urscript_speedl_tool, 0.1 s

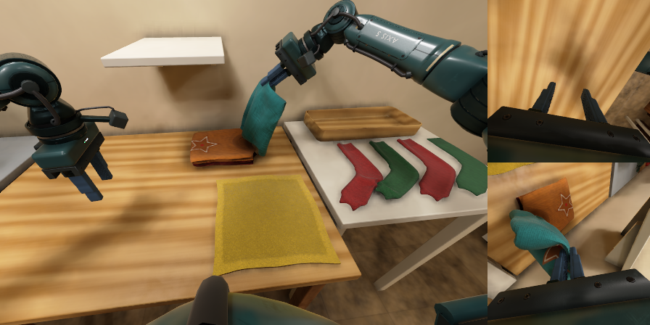R 66 170 552, -69 67 27, -71 -70 -8, 7. L -302 288 270, -1 100 -1, 21 0 -98, 50. Base. Head -8 40. Camera 1187, 0 64 76, 100 0 0

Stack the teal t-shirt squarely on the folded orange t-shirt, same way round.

speedl(in_tool([0.027, 0.031, 0.074, 0.00, 0.00, 0.00]), a=5) # right
rq_move(238) # right
speedl(in_tool([0.000, 0.000, 0.000, 0.00, 0.00, 0.00]), a=5) # left
rq_move(139) # left
set_base([0.000, 0.000, 0.00])
set_head([0.00, 0.00])
